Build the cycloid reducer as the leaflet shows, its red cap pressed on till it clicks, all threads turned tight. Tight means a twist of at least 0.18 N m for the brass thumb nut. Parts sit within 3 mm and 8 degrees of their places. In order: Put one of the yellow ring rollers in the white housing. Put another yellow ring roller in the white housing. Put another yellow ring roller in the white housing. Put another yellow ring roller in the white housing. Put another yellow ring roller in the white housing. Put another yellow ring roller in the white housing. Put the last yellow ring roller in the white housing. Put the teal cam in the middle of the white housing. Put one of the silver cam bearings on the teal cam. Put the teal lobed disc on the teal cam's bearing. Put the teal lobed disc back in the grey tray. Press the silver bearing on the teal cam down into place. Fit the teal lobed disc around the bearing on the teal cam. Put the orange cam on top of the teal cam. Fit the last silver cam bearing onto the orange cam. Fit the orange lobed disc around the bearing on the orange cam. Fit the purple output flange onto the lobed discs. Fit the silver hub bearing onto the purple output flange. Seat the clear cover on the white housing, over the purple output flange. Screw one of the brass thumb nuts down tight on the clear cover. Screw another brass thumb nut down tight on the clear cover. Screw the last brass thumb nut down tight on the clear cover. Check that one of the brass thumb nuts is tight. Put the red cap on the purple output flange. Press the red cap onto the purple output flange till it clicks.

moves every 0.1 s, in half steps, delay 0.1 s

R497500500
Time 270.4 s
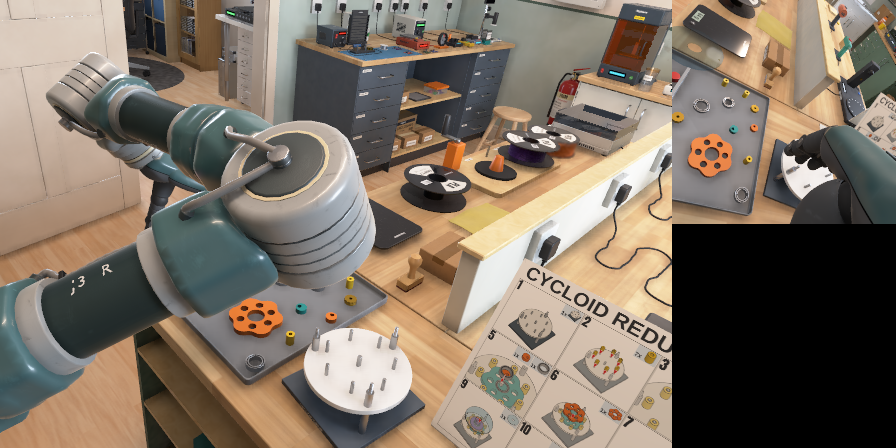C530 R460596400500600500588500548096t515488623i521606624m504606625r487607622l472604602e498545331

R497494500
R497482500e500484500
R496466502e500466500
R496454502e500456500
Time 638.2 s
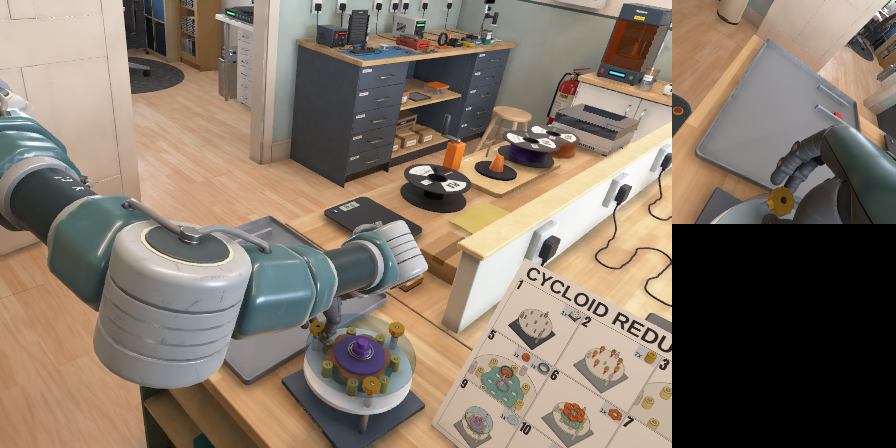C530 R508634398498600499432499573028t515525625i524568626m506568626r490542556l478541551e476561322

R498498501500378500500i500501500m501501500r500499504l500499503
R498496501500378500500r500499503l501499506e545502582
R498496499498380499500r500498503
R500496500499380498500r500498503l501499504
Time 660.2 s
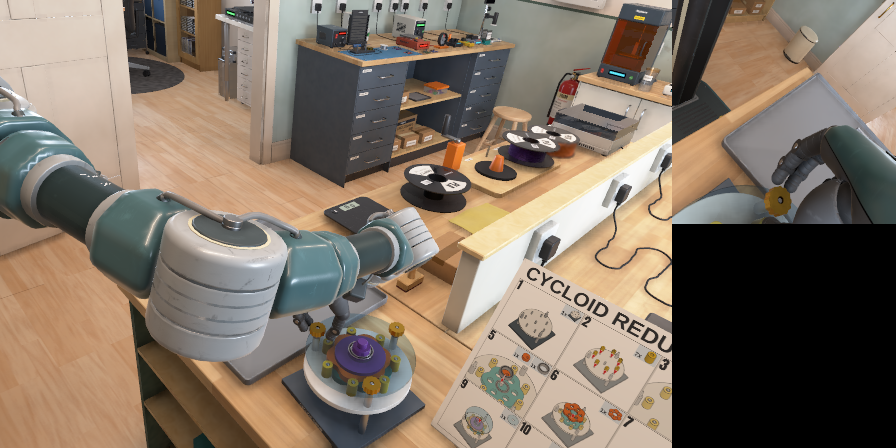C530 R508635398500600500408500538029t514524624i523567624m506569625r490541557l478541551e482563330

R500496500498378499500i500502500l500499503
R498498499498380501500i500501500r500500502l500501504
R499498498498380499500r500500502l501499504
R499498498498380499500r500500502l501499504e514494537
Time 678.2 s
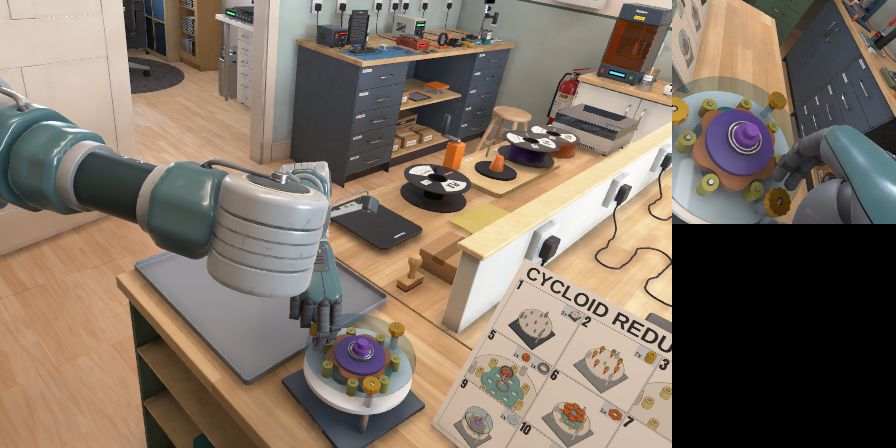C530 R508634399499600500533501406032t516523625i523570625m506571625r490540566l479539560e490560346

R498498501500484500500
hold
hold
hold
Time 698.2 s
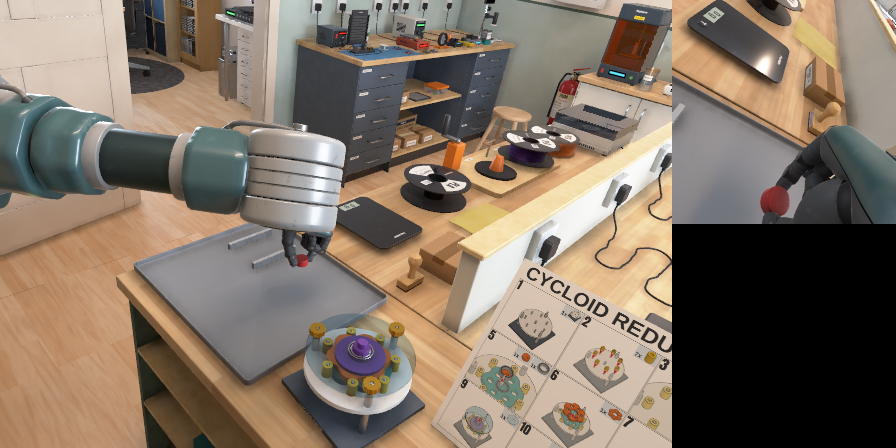C530 R500638448500600501582500557011t515528624i515562625m507545563r490541557l478541552e494555362

R542472398500508500500
R542472398500508500500
R540474397498508499500
R542474400498508499500
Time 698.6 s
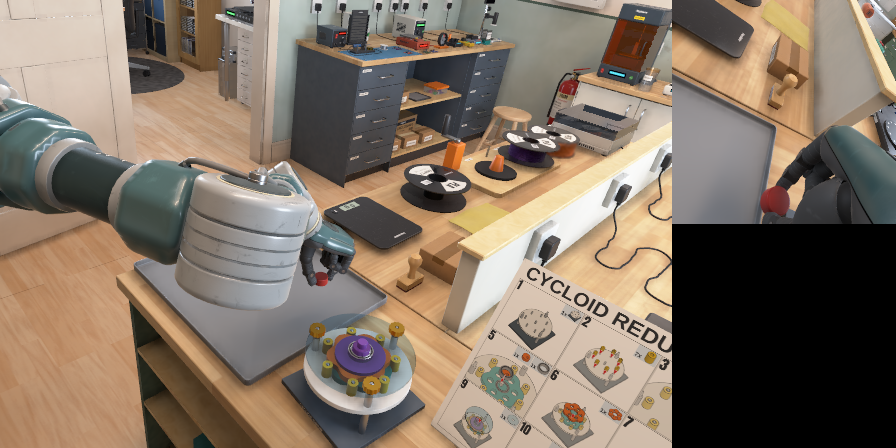C530 R510633427500600501585500552011t515528624i515562625m507545563r490543556l478542551e486557337

R544472400500508500500
R544472400500508500500
R542474398498508499500
R541480404498508499500e436530442
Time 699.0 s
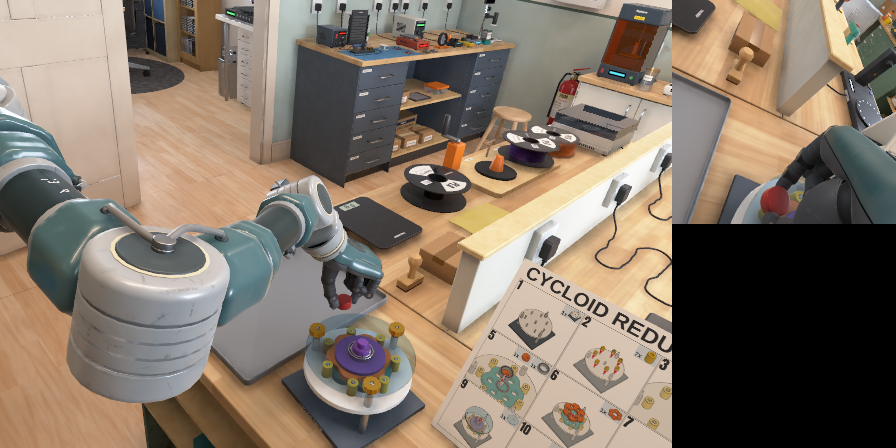C530 R519627406500600500588500547011t515528624i515562625m507545563r490543556l478542551e473561318

R531500424e452526459
R519518449500504500500e471514477
R508518473
R502506492
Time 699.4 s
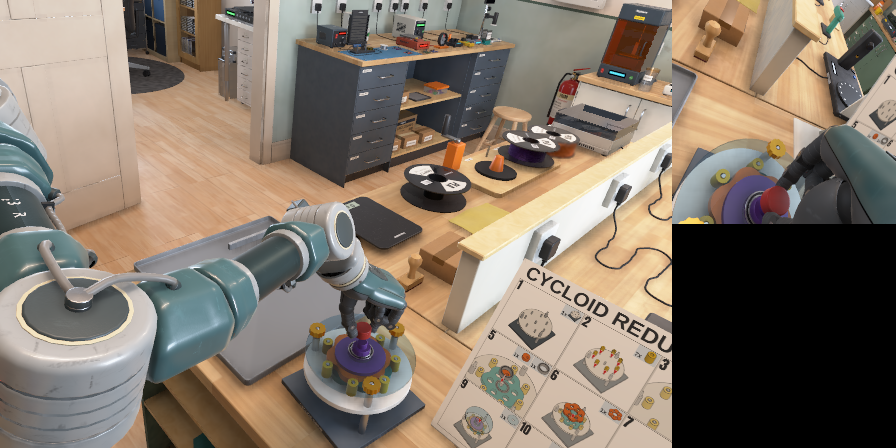C530 R526628391500600500590500544011t515528624i515562625m507545563r490543556l478542551e463565309

hold
hold
hold
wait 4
R498504499
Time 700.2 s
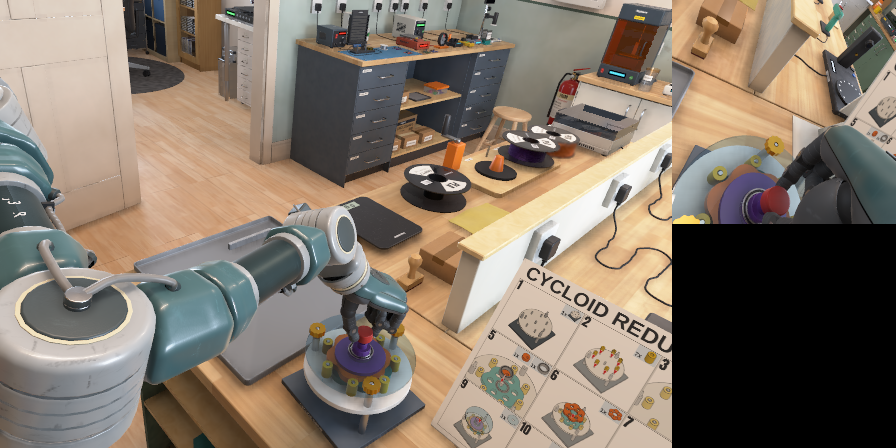C530 R526628391500600500590500544011t515528624i515562625m507545563r490543556l478542551e462565309

R498510499
R498512499
R498508499
R498510501
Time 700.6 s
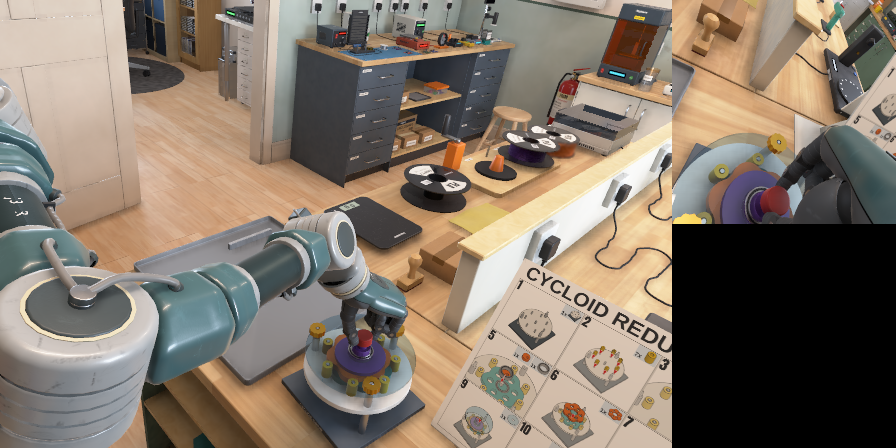C530 R526630391500600500590500544011t515528624i515562625m507545563r490543556l478542551e463565309

R498512501
R498510501
hold
hold
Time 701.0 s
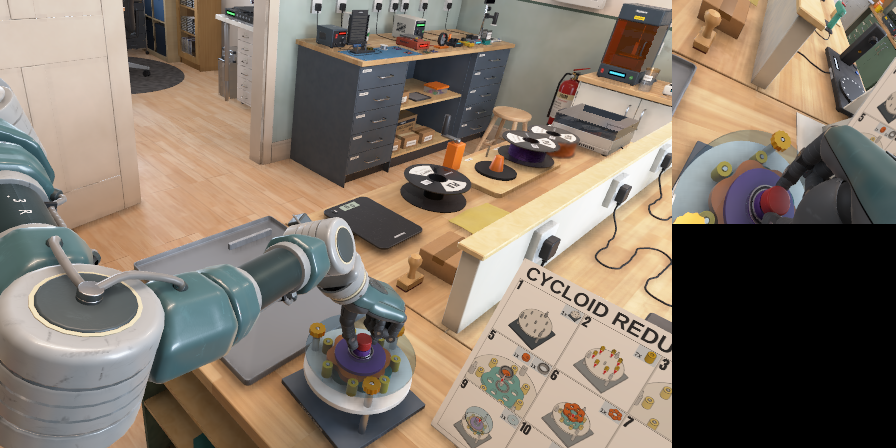C530 R526632391500600500590500544010t515528624i515562625m507545563r490543556l478542551e463565310

R496498499
Rt501514496i502488496
Rt500505499i501496499
Rt500499500i500501500
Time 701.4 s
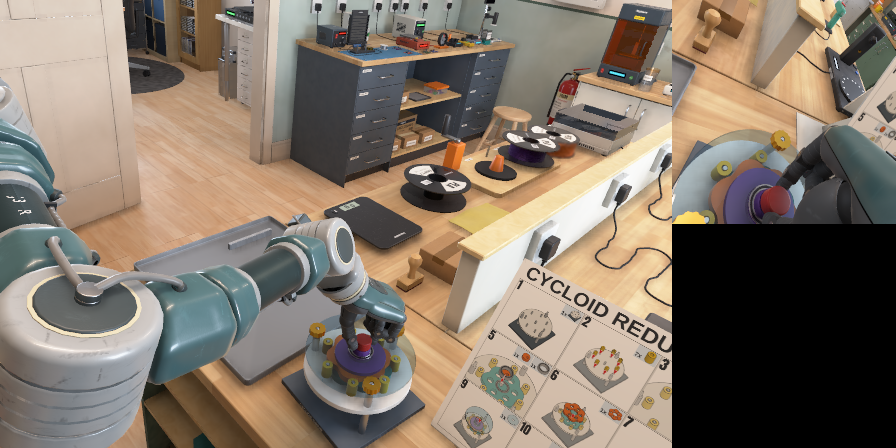C530 R526632391500600500590500544010t515528624i515562625m507545563r490543556l478542551e463565310

Rt500498500i500501500
Rt500498500i500501500
Rt500498500i500502500
Rt500495500i500507500m500500502r500499501l500499501
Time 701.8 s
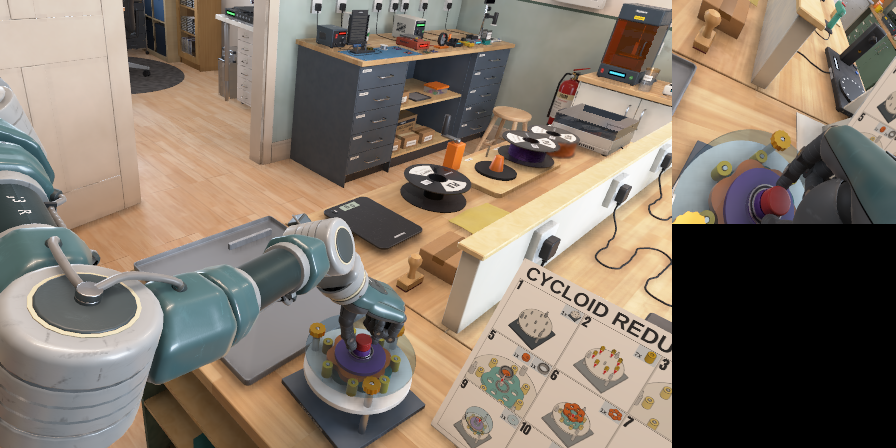C530 R526632391500600500590500544014t515526624i515565626m507545563r490543556l478542551e463565310

Rm500498504r500499502
Rt500498500m500498507r500498506l501498505
Rm500499507r500499504l501499503
Rm500501506l501499506
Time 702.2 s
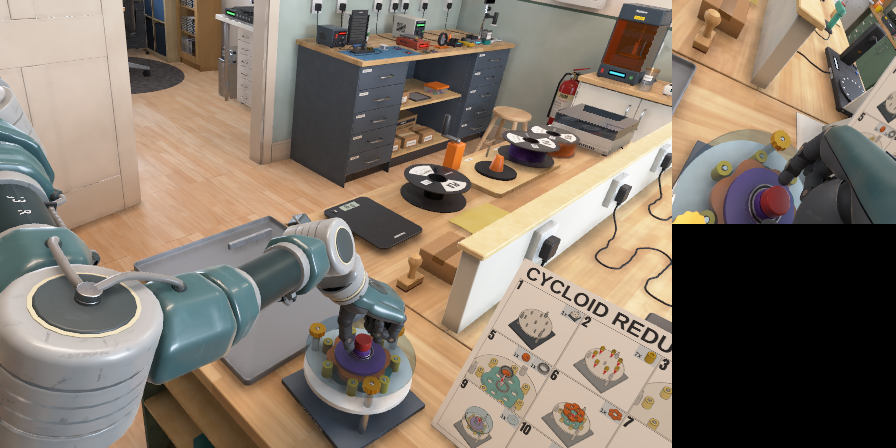C530 R526632391500600500590500544020t515522624i515571626m507543569r490541560l478540554e463565310

Rm500501504r500498503
R498498501r500498503l500499504
Rr500499503l500500502
R498496501r500500502l500500501
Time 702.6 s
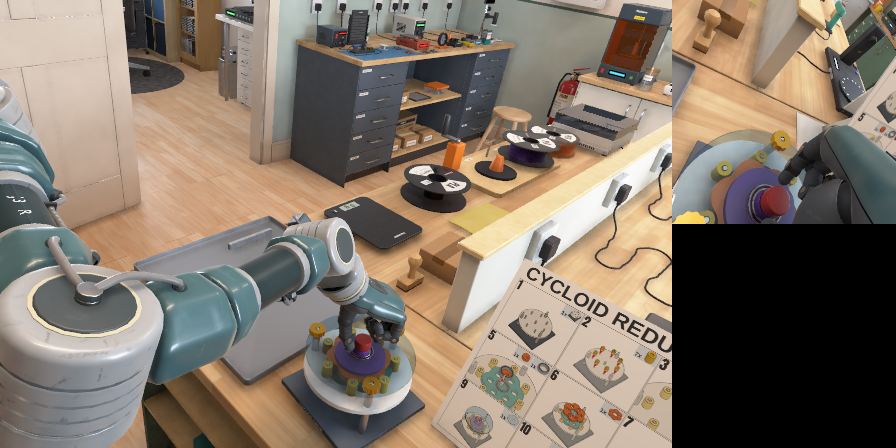C530 R526632391500600500590500544020t515522624i515572626m507543573r490539563l478539559e463565310

R498488499
R496480499r500501501
R497476497r500501501
R497478495
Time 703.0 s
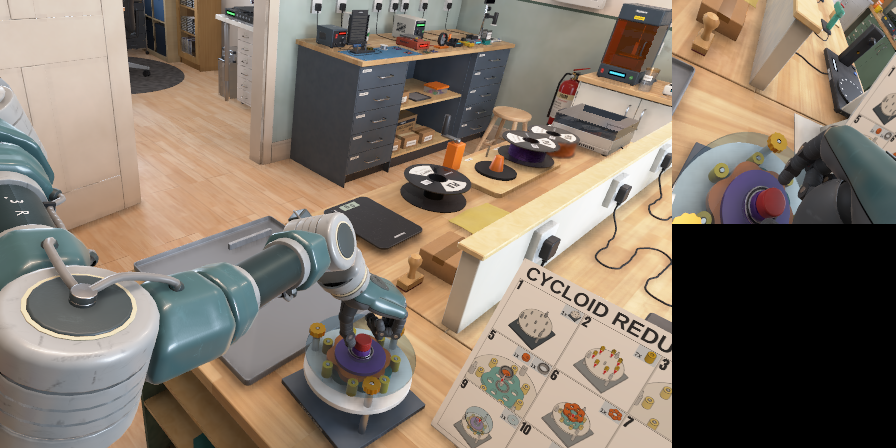C530 R526630391500600500590500544020t515522624i515572626m507543574r490540565l478539559e463565309

R499486496
R499494498
hold
hold
Rt500507501i502497501
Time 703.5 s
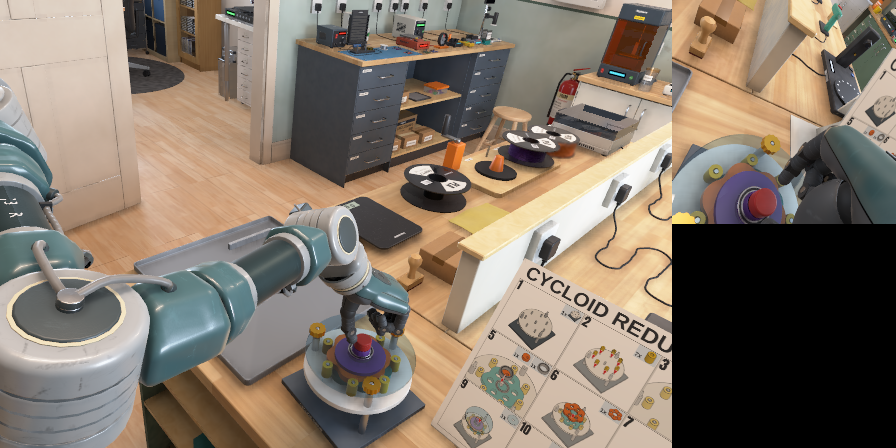C530 R526627390500600500590500544020t515522624i515572626m507543574r490540566l478539559e462565309

hold
Rt500507501i502497501
Rt501509499i502497500
Rt501510499i502497500m500500501
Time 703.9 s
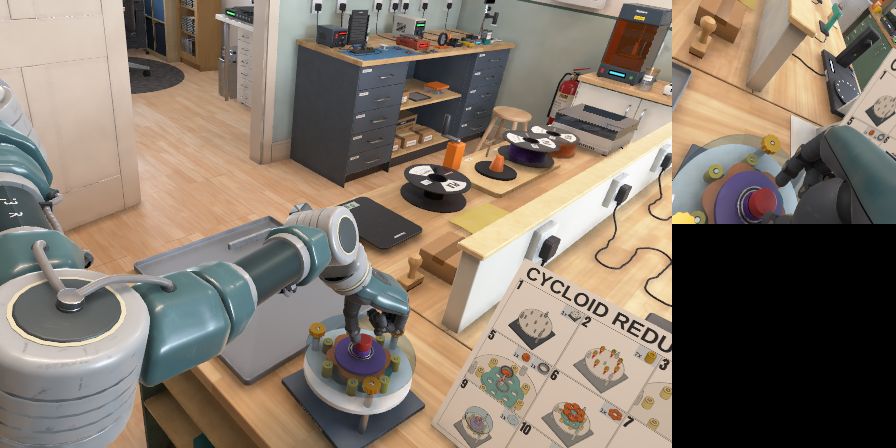C530 R526627390500600500590500544012t515529625i518569627m507544574r490540566l478539559e462565309

Rt501507499i502497500
Ri502497500
Ri502497500
Ri502496500
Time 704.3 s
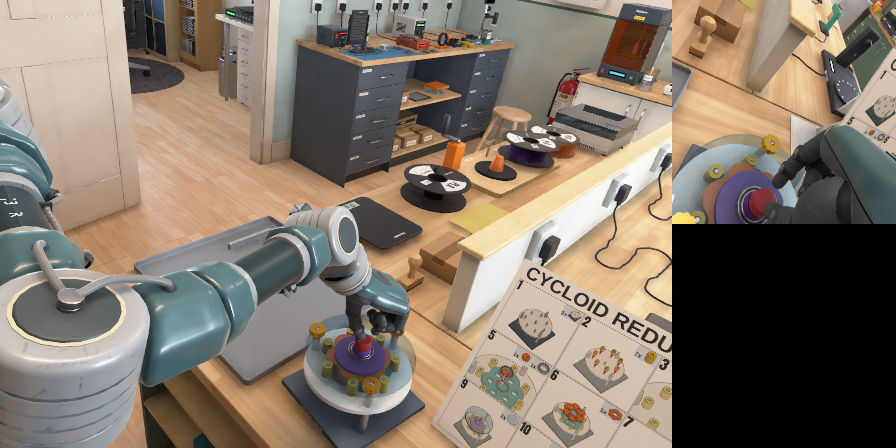C530 R526627390500600500590500544002t516537624i520565627m507544575r490540566l478539559e462565309

Ri501496500
Ri500496499
Ri499495499
Ri499495499
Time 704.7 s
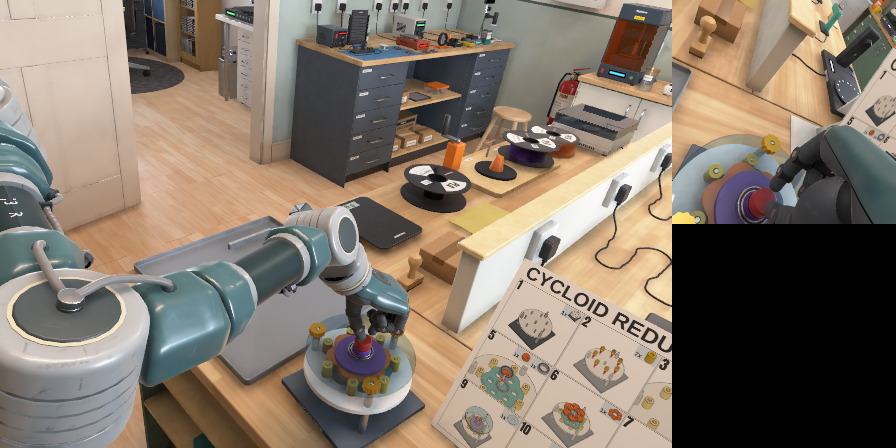C530 R526627390500600500590500544000t516538624i521560626m507544575r490540566l478539559e462565309

R498504499
R499508498
R499512498
R496512499
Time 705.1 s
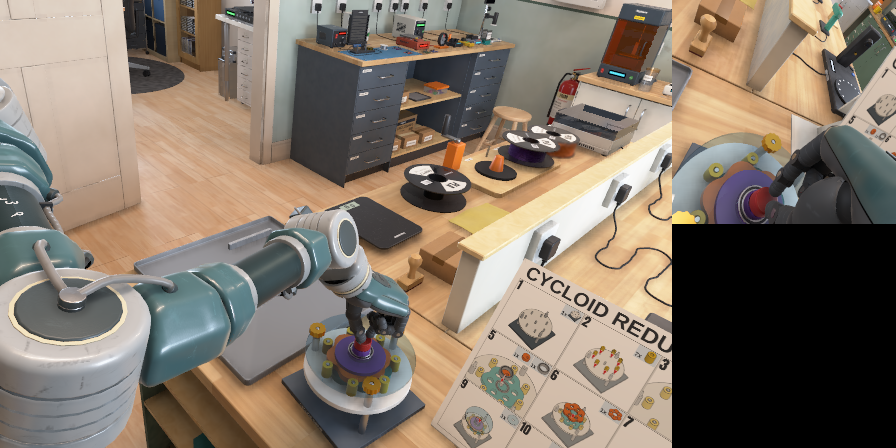C530 R527628390500600500590500544000t516537624i521555625m507544575r490540566l478539559e462565309

R496516499500500500500i501500500
R496522499t499502500
R496524499t499504500
R496528499t499507499i501501501
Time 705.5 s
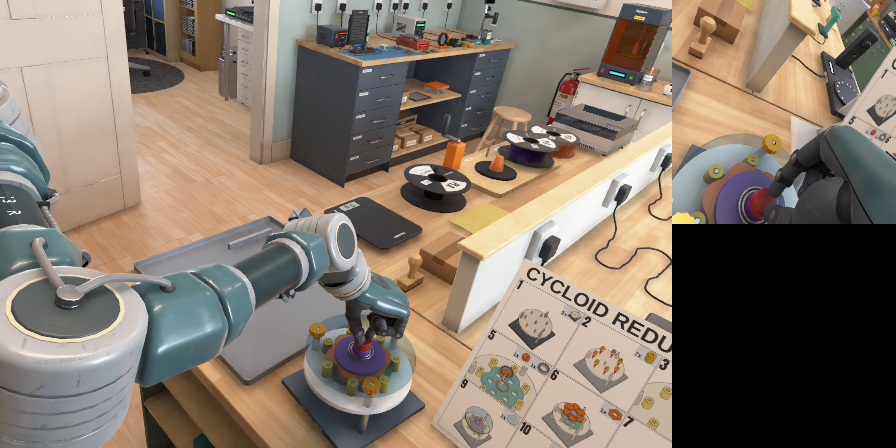C530 R527629390502600501590498544000t516535625i521554625m507544575r490540566l478539559e462565309

Rt499509498
Rt499511497i501502501
hold
hold
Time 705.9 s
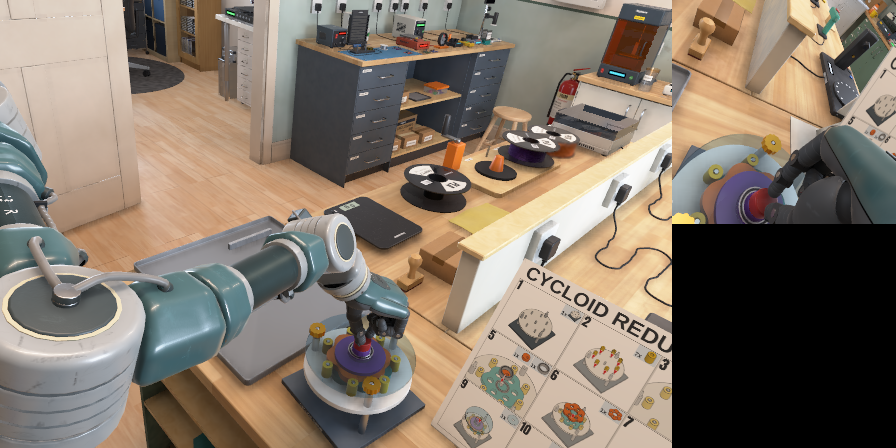C530 R527629390502600502590497544000t516536626i522554625m507544575r490540566l478539559e462565309

R496518499
R494508498
R496498501
R495490503t498502498i498500500
